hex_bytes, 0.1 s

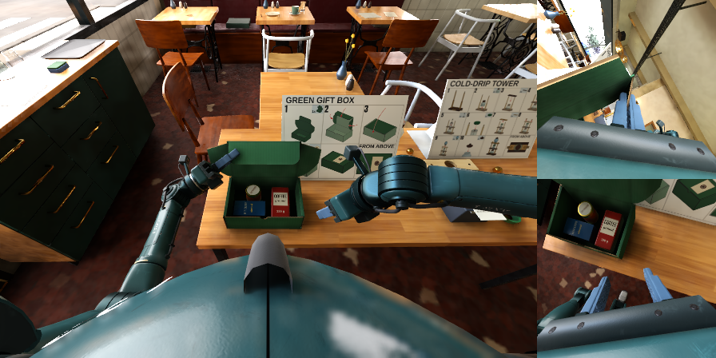R 155 430 272, -21 91 35, 87 0 50, 59. L -95 417 445, 80 -36 48, -1 -81 -59, 2. Base. Head 0 50. Camera 618, 0 76 64, 100 0 0

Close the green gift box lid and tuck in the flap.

8008008008008008007777FE7EF7FF7D6800839FF2800800800800800
